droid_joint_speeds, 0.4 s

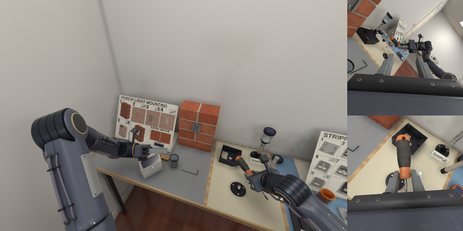R joints 59 85 95 120 62 -74 18, 528 -173 138, 63 26 -73, 57 -80 20, 27. L joints 31 35 -4 105 -113 -87 77, 454 212 230, 29 -96 0, -68 -21 70, 50. Torso joints 518. Base. Camera 55 29 747, 76 27 -59, 33 -94 0

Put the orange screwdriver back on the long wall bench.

[0.19, 0.11, -0.04, -0.07, -0.20, -0.09, 0.42, 1.00, 0.00, -0.01, 0.00, 0.00, 0.00, 0.00, 0.01, 0.54, -0.002, 0.000, 0.000, 0.000]
